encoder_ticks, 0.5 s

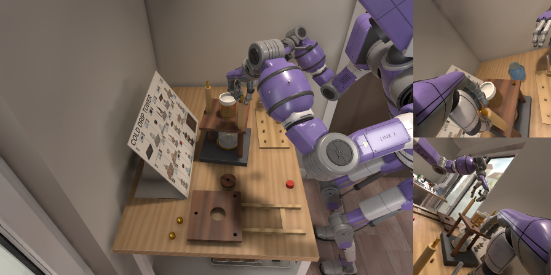R joints 34 26 44 120 96 -96 -42, 408 -292 197, 37 47 -80, 50 63 60, 76, tips 15 1 125, 24 92 126, 6 92 126, -10 40 66. L joints 115 29 -57 96 80 -84 11, 545 13 296, -1 0 -100, -61 79 0, 24, tips 15 -26 124, 24 -65 125, 7 -65 125, -10 -40 63. Torso joints 362. Base. Camera 586 770 827, 8 -73 -68, -100 -6 -5
2439,2340,2544,3413,3145,960,1575,76,15,1,125,24,92,126,6,92,126,-10,40,66,3353,2374,1398,3145,2954,1095,2178,24,15,-26,124,24,-65,125,7,-65,125,-10,-40,63,362,0,0,2048

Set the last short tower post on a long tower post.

2439,2340,2544,3412,3145,960,1574,76,15,1,125,24,92,126,6,92,126,-10,40,66,3391,2321,1407,3162,2967,1060,2230,36,15,-21,124,24,-72,125,7,-72,125,-10,-40,65,362,0,0,2048
